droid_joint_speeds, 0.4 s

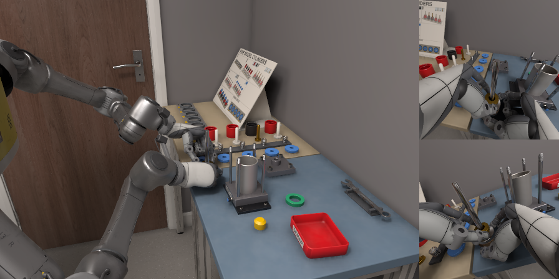R joints 31 25 -59 109 -10 -59 124, 620 51 16, 31 75 -59, 93 -38 0, 27, tips 14 20 134, 17 77 135, 7 48 68, -11 47 60. L joints 43 43 -64 123 8 -76 125, 620 61 52, 28 -55 -78, -89 -45 0, 17, tips 15 -27 134, 17 -71 135, 7 -48 68, -11 -47 60. Torso joints 652. Base. Camera 444 -740 500, 21 89 -42, 97 -24 -2

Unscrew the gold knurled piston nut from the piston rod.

[0.00, 0.00, 0.00, 0.00, 0.00, 0.00, 0.00, 0.72, -0.010, -0.064, 0.013, -0.008, 0.067, 0.020, 0.000, 0.000, 0.000, 0.000, 0.000, 0.000, 0.00, 0.00, 0.00, 0.00, 0.00, 0.00, 0.00, 0.82, -0.003, 0.040, 0.007, -0.003, -0.033, 0.007, 0.000, 0.000, 0.000, 0.000, 0.000, 0.000, 0.000, 0.000, 0.000, 0.000]
